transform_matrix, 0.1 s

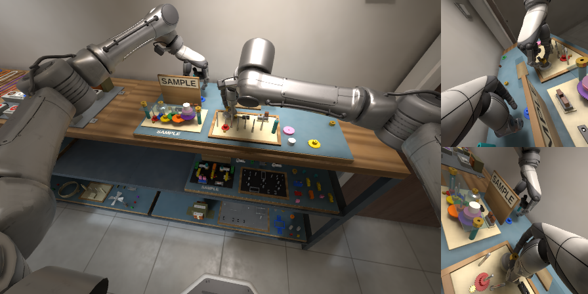R 655 69 918, 0 0 -100, 87 50 0, 4, tips 18 38 122, 19 67 123, 7 49 68, -11 46 60. L 771 206 933, 0 0 -100, -26 97 0, 12, tips 15 -31 134, 16 -71 135, 7 -47 80, -11 -43 71. Base. Camera 135 14 1296, 67 11 -74, 16 -99 0
right matrix: -0.500 0.866 -0.002 0.655 0.866 0.500 -0.002 0.069 0.000 -0.003 -1.000 0.918; gripper: 0.004; thumb: 0.018 0.038 0.122; index: 0.019 0.067 0.123; middle: 0.007 0.049 0.068; ring: -0.011 0.046 0.060
left matrix: -0.966 -0.257 -0.004 0.771 -0.257 0.966 -0.003 0.206 0.004 -0.002 -1.000 0.933; gripper: 0.012; thumb: 0.015 -0.031 0.134; index: 0.016 -0.071 0.135; middle: 0.007 -0.047 0.080; ring: -0.011 -0.043 0.071
base: 0.000 0.000 0.000

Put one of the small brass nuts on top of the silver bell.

right matrix: -0.484 0.875 -0.003 0.655 0.875 0.484 -0.002 0.071 -0.001 -0.004 -1.000 0.912; gripper: 0.000; thumb: 0.018 0.043 0.121; index: 0.019 0.062 0.121; ring: -0.011 0.045 0.061
left index: 0.016 -0.070 0.135; ring: -0.011 -0.044 0.071
